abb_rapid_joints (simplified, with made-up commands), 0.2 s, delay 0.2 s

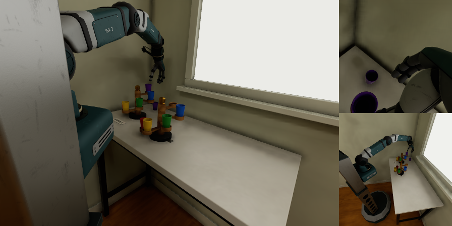R joints 14 62 40 54 28, 792 -155 226, -7 31 -95, 77 -58 -24, 63, tips 15 8 124, 22 86 126, 4 86 125. Torso joints 667. Base. Camera -243 -230 367, 94 -3 -33, -1 -100 6
MoveAbsJ [14.2,61.6,39.7,53.6,28.2], v10, fine, tool0;
g_MoveTo 62.9;
Set_thumb [15.0,7.7,124.5];
Set_index [21.7,85.7,125.9];
Set_middle [4.2,85.6,125.1];
Set_torso [666.7];
Set_base [0.0,0.0,0.0];

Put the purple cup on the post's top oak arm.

MoveAbsJ [14.3,60.6,41.2,52.8,28.1], v300, fine, tool0;
Set_thumb [15.1,8.4,124.5];
Set_middle [4.3,85.8,125.1];
Set_base [69.8,0.0,-0.1];
